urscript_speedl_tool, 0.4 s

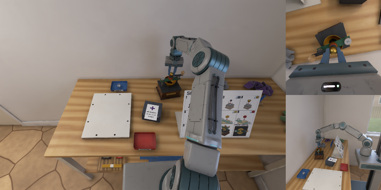R 197 606 732, 0 100 0, -99 0 10, 23. Base. Head -3 49. Camera 799, 0 75 66, 100 0 0

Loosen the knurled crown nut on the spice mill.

speedl(in_tool([0.000, 0.000, 0.000, -0.01, 0.01, -2.26]), a=5)
rq_move(255)
set_base([0.000, 0.000, 0.000])
set_head([0.00, 0.00])
